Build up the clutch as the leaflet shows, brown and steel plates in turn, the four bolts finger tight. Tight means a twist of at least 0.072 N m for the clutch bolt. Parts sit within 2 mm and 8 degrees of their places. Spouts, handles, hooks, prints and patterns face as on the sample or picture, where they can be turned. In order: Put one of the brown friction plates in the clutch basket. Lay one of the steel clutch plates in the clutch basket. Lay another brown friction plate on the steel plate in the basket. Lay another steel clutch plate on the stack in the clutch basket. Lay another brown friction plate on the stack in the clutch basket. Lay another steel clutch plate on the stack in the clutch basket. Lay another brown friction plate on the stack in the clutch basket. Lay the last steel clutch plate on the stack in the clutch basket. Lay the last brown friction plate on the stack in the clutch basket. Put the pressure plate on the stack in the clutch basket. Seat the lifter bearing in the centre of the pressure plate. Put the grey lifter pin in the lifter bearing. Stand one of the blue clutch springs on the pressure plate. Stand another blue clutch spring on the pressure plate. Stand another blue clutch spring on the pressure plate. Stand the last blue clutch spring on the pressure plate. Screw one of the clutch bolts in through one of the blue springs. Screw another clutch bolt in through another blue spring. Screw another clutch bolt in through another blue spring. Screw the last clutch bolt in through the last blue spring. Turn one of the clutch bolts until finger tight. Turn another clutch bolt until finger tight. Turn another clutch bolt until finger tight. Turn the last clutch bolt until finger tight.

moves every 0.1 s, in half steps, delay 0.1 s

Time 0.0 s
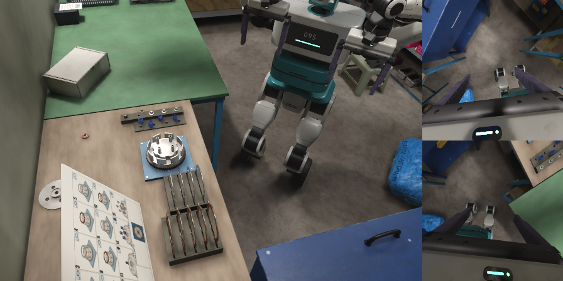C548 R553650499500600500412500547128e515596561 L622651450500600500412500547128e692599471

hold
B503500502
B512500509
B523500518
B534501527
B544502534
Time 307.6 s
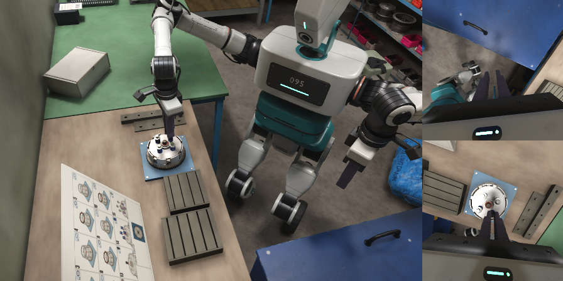C548 R475691426500600500464500593009e470621502 L597666365500600500433500426020e669611380

R502500500500610500500
R502500500500610500500
R502500500500610500500e508486499
R502500498500610500500
R502500498500610500500
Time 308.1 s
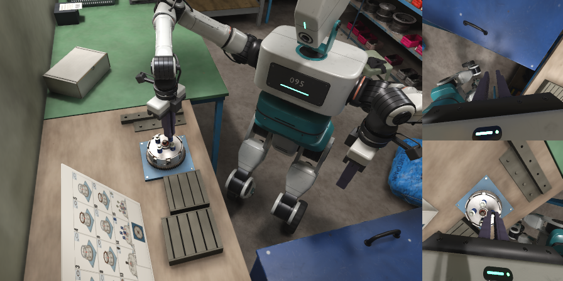C548 R475691427500600501564500577009e472617501 L597666365500600500433500426020e669611380

R502500498498610500500
R500500498498610500500e510482498
R500500498500610500500
R499500496500610500500
R499500496500612502500e510488496
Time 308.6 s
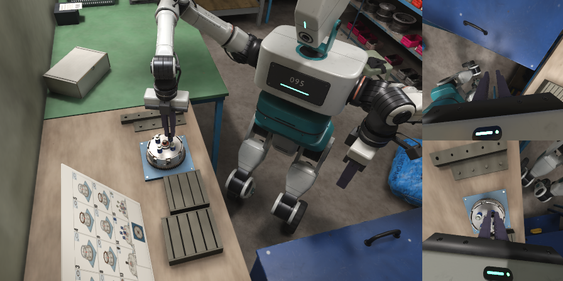C548 R476691427501600501598500482009e476611501 L597666365500600500433500426020e669611380

R499500496500612502500e502498500
R497500496498610502500e498504502
R497500496498610502500e500498502
R498500498498610500500e500500500
R498500498500610500500e502498500
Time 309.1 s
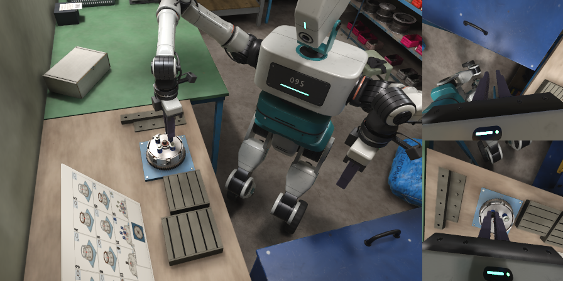C548 R476691427500600500532500405009e477609500 L597666365500600500433500426020e669611380

R498500498500604500500e500500500
R498500498500596502500e500500500
R496500499500586502500e500500500
R496500501500578502500e496504501
R498500500500572500500
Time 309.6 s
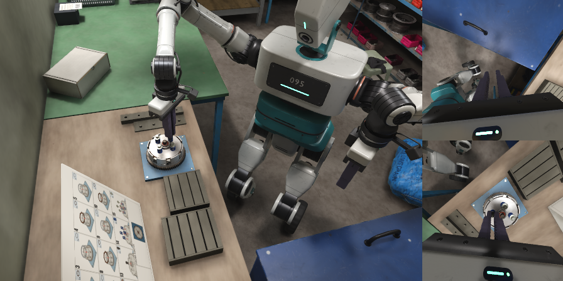C548 R476691426500600500444500417009e477609500 L597666365500600500433500426020e669611380

R498500500500562500500
R498500500500536500500
R498500500500512500500
hold
hold
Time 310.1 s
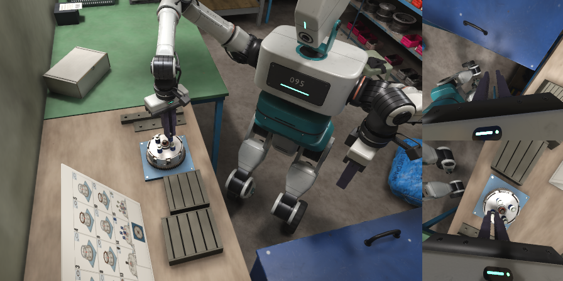C548 R476691427500600500419500442010e478608500 L597666365500600500433500426020e669611380

R500500498500500500510
R500500498500500500507
hold
hold
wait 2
R500498502
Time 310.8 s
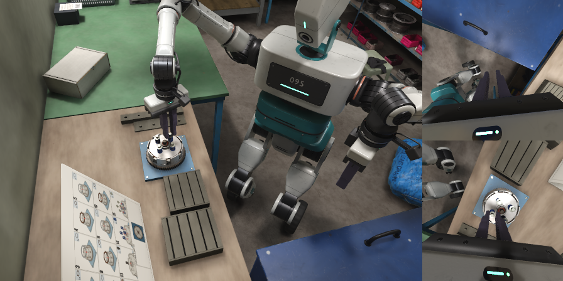C548 R475691426500600500419500442017e478608500 L597666365500600500433500426020e669611380

R500494502
R502490498500498500500
R503486493500494500500
R505488481500470500500e497508484
R510494462500432502500e484528466
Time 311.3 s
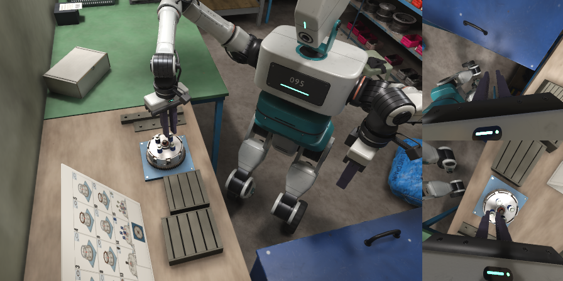C548 R476689425500600500422500438017e478607500 L597666365500600500433500426020e669611380

R513500455500406502500e485532458
R509502460500394500500e492524463
R506504475500390500500e492520477
R504510489500390500500e488522492
R502514498498394498500
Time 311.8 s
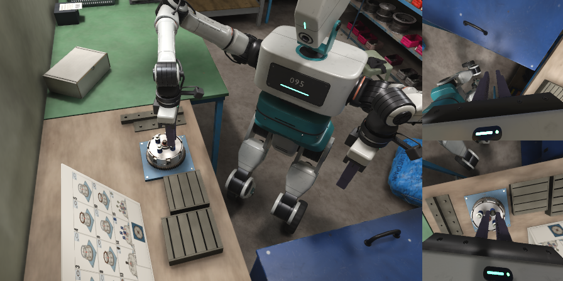C548 R478689416499600501504501400017e475614491 L597666365500600500433500426020e669611380

R500512500498400498500
R498508500500424500500
R500504500500462500500
R500500500500490500483
R500500500
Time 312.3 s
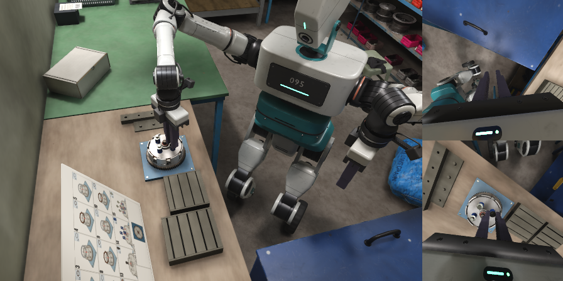C548 R478691416500600500565500424017e473618491 L597666365500600500433500426020e669611380

hold
R500500500500500500500
hold
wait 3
R500500500500538500500
R500500500500574500500
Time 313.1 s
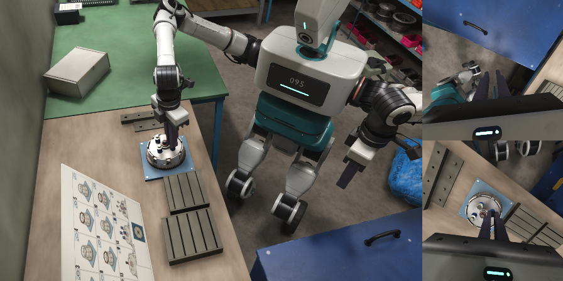C548 R478691416500600500565500424009e473618491 L597666365500600500433500426020e669611380

R500500500500580500500
R500500500500572500500
R500500500500566500500e504492499
R500500500500556500500
R500500500500534500500
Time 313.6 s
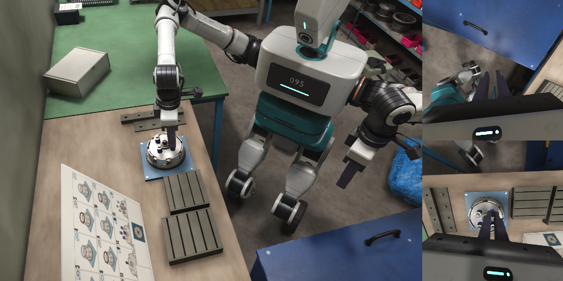C548 R478691416500600500503500400009e475614491 L597666365500600500433500426020e669611380

hold
hold
R500500498500502500510
R500500498500502500507
hold
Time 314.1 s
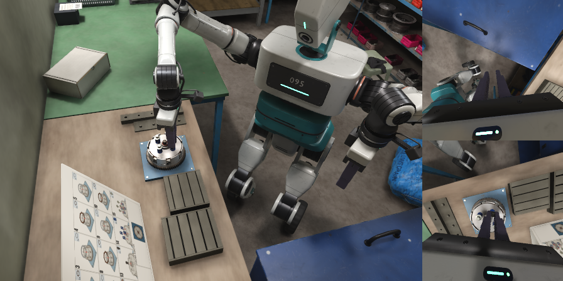C548 R478691416500600500488500401010e476613490 L597666365500600500433500426020e669611380

hold
hold
R500496502
R500490502500498500500
R496486503500494500500
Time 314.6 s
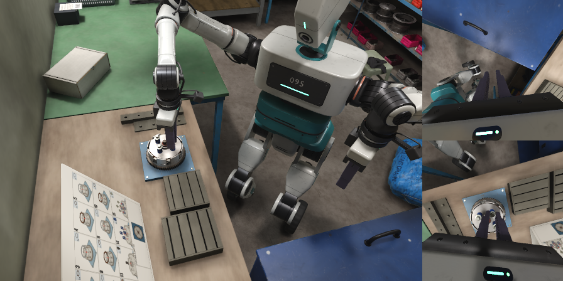C548 R478691416500600500487500401017e476613490 L597666365500600500433500426020e669611380

R487486506500486500500
R465492520500452500500
R445498532500418500500
R443500532500412500500e477532532
R456502526500424500500e482530523
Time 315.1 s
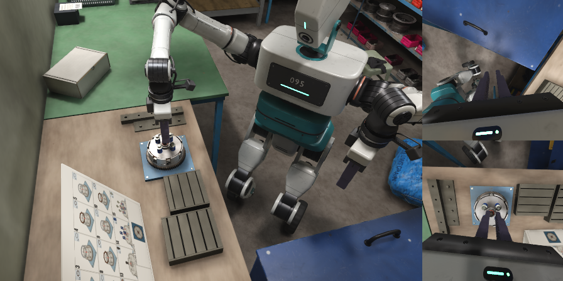C548 R471688420500600500523500403017e474615495 L597666365500600500433500426020e669611380

R476508514500456500500
R492514503500486502500
R498514500500498502500
R500510500500500500483
hold
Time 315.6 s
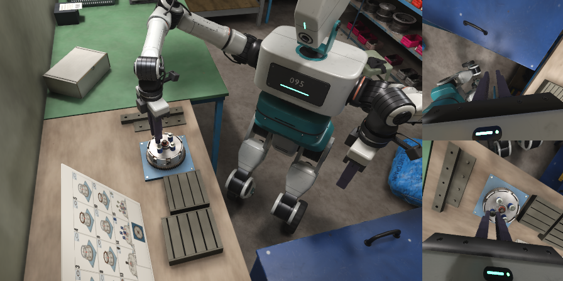C548 R465690424500600500556500417017e471620499 L597666365500600500433500426020e669611380

hold
hold
hold
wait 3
R500500500500528500500
R500500500500554500500
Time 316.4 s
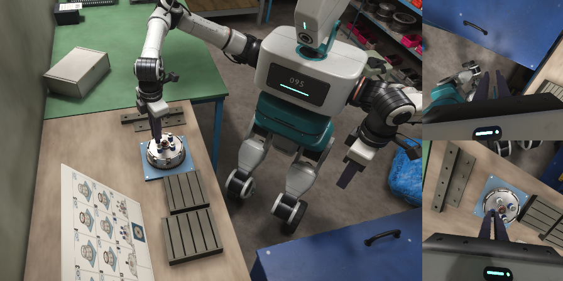C548 R465691424500600500556500417009e471620499 L597666365500600500433500426020e669611380

R500500500500560500500
R500500500502556500500e502496498
R500500500502550500500
R500500500500542500500
R500500500500524500500
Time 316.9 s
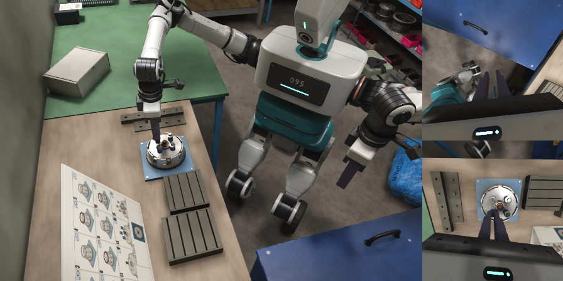C548 R465691424500600500509500400009e472618498 L597666365500600500433500426020e669611380

R502500500500508500500
hold
hold
R500500500500500500510
R500500500500500500507
hold
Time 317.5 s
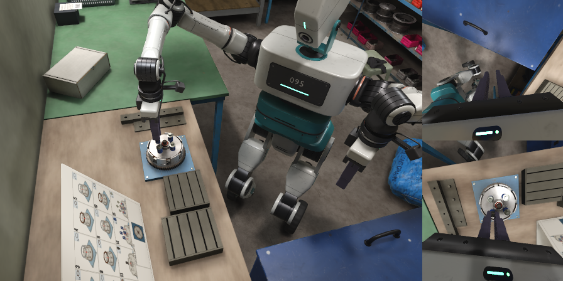C548 R465691424500600500498500400010e472617498 L597666365500600500433500426020e669611380

hold
R500498500
R500494500
R502488498500498500500
R501486494500494500500
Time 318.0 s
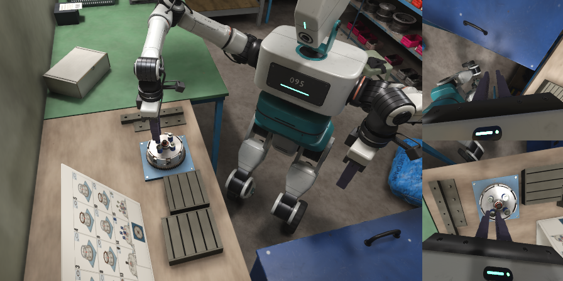C548 R465690424500600500498500400017e472617498 L597666365500600500433500426020e669611380

R505488481500474500500
R510494462500442500500
R512500453500438500500
R511502459500464500500
R508506474500486500500
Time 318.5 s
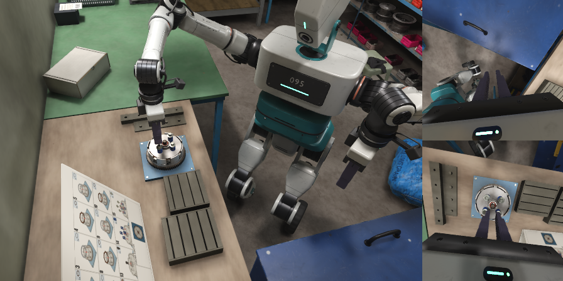C548 R467688416500600500532500405017e474616491 L597666365500600500433500426020e669611380

R504512489e497510492
R500514498
R498512500
R500506500498502500483
hold
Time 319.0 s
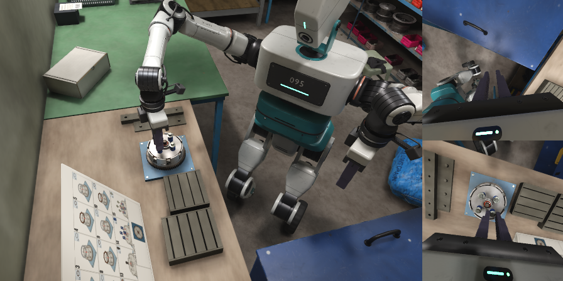C548 R468691413500600500538500407017e474618487 L597666365500600500433500426020e669611380

R500500500500500500500
hold
hold
R500500500
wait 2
R500500500500522500500
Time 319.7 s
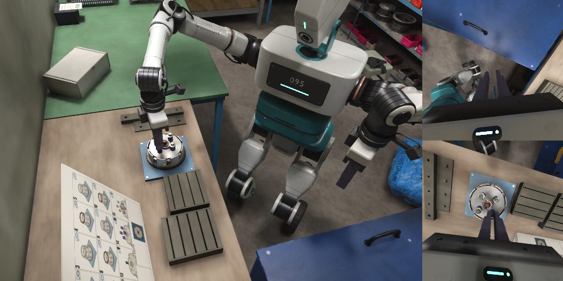C548 R468691413500600500537500407009e474618488 L597666365500600500433500426020e669611380

R500500500500544500500
R500500500500548500500
R500500500500544500500
R500500500500540500500e502498500
R500500500500534500500
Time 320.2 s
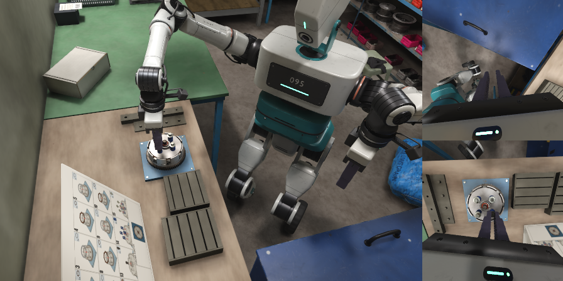C548 R468691413500600500505500400009e475616488 L597666365500600500433500426020e669611380

R500500500500520500500
R500500500500508500500
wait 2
R500500500500500500510
R500500500500500500507
hold
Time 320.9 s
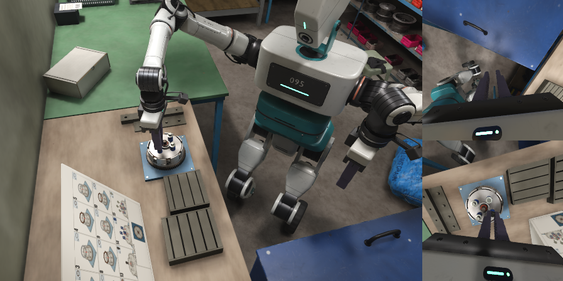C548 R468691413500600500489500401010e475616487 L597666365500600500433500426020e669611380

hold
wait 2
R500498498
R500494500
R502490502500498500500
R503486508500494500500
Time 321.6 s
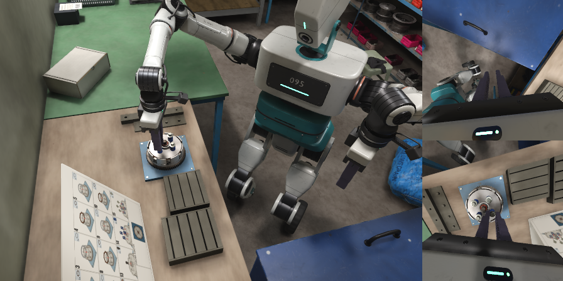C548 R468690413500600500489500401017e475615487 L597666365500600500433500426020e669611380

R512488524500470500500
R526494546500432500500
R532498555500424500500e482514560
R529500552500444500500
R520504535500468500500
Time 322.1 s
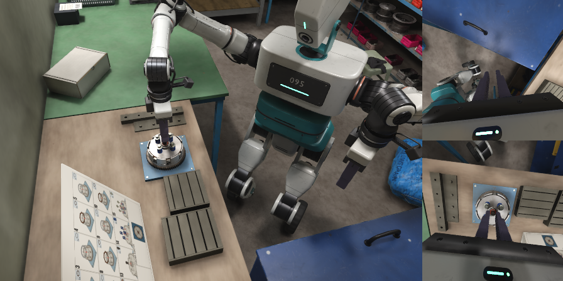C548 R473688422500600500529500404017e473616497 L597666365500600500433500426020e669611380

R511512514
R503514504
R500512502502500498500
R500508500502500498483
hold
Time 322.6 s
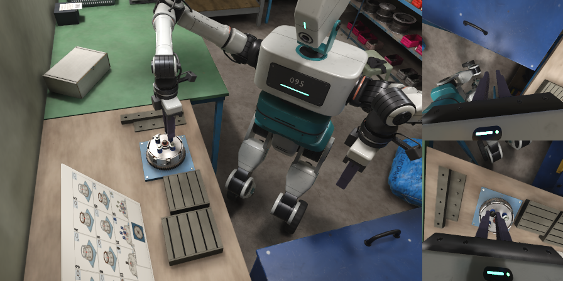C548 R476691427500600500543500410017e472618502 L597666365500600500433500426020e669611380

hold
hold
hold
hold
hold
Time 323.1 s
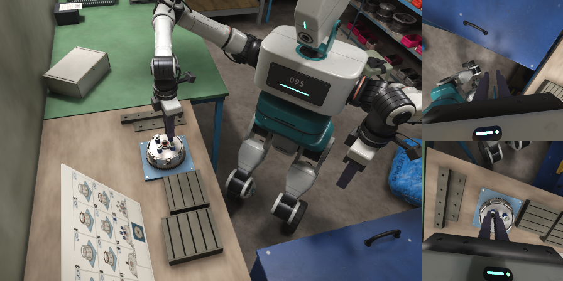C548 R476691427501600500543500409009e472618501 L597666365500600500433500426020e669611380

hold
R500500500500524500500
R500500500500548500500
R500500500500554500500
R500500498500550500500e502496500
R500500500500544500500
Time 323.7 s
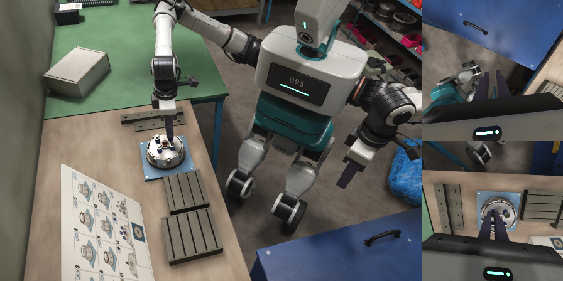C548 R476691427501600500511500401009e473616501 L597666365500600500433500426020e669611380

R500500500500538500500
R500500500500522500500
R500500500500508500500
hold
hold
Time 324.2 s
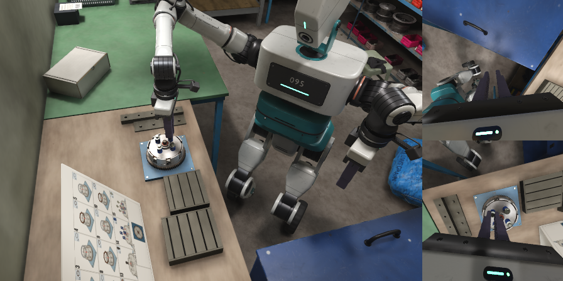C548 R476691427500600500489500401010e473615501 L597666365500600500433500426020e669611380

R500500498500500500510
R500500498500500500507
hold
hold
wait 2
R500494502
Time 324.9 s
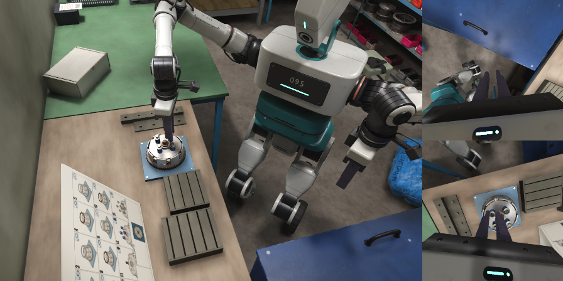C548 R476691426501600500489500401017e473615501 L597666365500600500433500426020e669611380

R500484502
R500462500
R500436502
R499426516500500500523e509484519
R497436543e503496542
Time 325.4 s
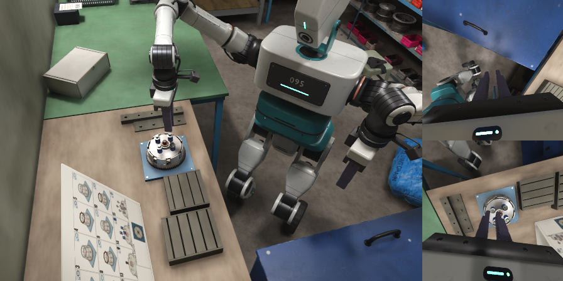C548 R476680427500600500489500401017e475612502 L597666365500600500433500426020e669611380

R497458563e498506559
R496480572e495518566
R496494560e495522556
R498500537e498516533
R499500518e498508514
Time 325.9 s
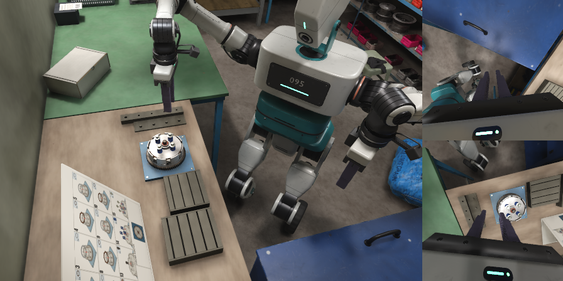C548 R475672443500600499489499401040e475615517 L597666365500600500433500426020e669611380

hold
hold
hold
hold
hold
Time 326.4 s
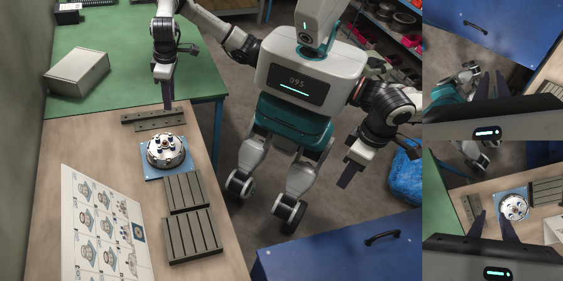C548 R475672444500600500489500401040e474616519 L597666365500600500433500426020e669611380

hold
hold
hold
hold
hold
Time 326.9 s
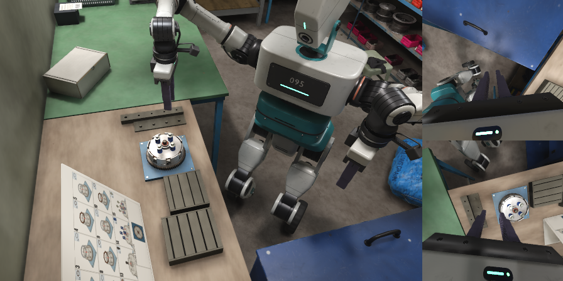C548 R475672444500600500489500401040e474616519 L597666365500600500433500426020e669611380

done
